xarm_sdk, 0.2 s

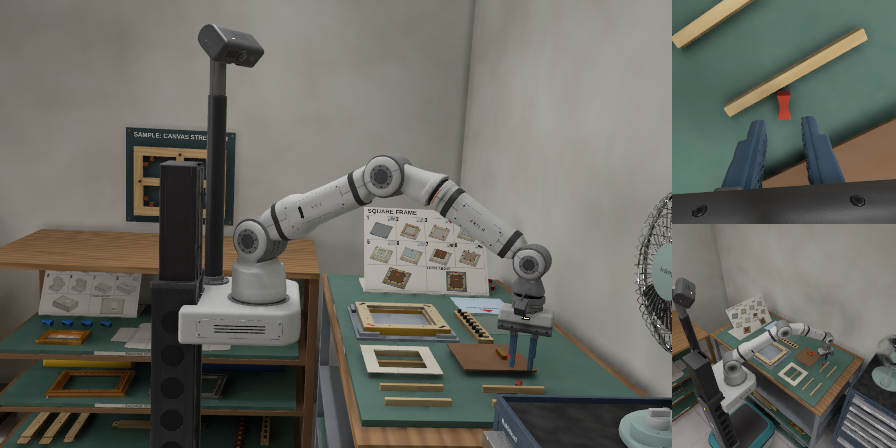R 642 -369 73, 0 0 -100, -90 43 0, 26. Base. Camera 115 -1639 567, 8 98 -16, 100 -8 5
arm.set_servo_cartesian([642.4, -369.0, 73.4, 179.8, 0.0, -115.4])
arm.set_gripper_position(204)
base.move(0.0, 0.0, 0.0)

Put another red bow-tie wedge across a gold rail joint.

arm.set_servo_cartesian([643.4, -368.1, 61.1, 180.3, 0.2, -116.9])
base.move(-0.2, 0.0, 0.0)
